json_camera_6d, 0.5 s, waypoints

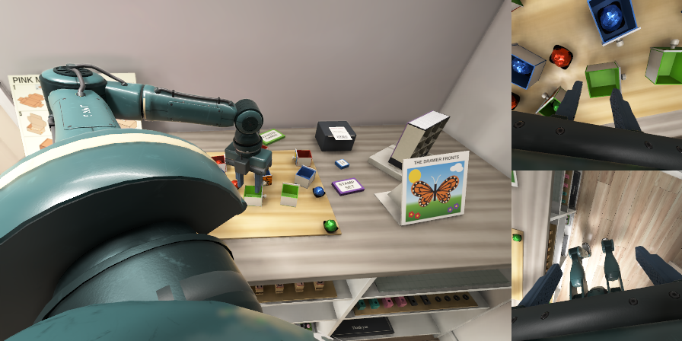R 370 96 124, 0 76 65, 55 54 -64, 110. L -18 41 618, 0 76 65, 90 28 -32, 43. Base. Head 57 40. Camera 504, 0 -76 -65
{"right": {"position": [0.370, 0.096, 0.124], "rotation": [0.836, -0.356, 0.417, 0.549, 0.542, -0.637], "gripper": 0.110}, "left": {"position": [-0.018, 0.041, 0.618], "rotation": [0.426, -0.588, 0.687, 0.905, 0.277, -0.324], "gripper": 0.043}, "base": [0.000, 0.000, 0.000], "head": [0.988, 0.705]}

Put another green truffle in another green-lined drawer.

{"right": {"position": [0.371, 0.096, 0.124], "rotation": [0.836, -0.356, 0.418, 0.549, 0.542, -0.636], "gripper": 0.110}, "left": {"position": [0.157, 0.093, 0.558], "rotation": [-0.011, -0.645, 0.764, 1.000, -0.007, 0.008], "gripper": 0.043}, "base": [0.000, 0.000, 0.000], "head": [0.987, 0.705]}
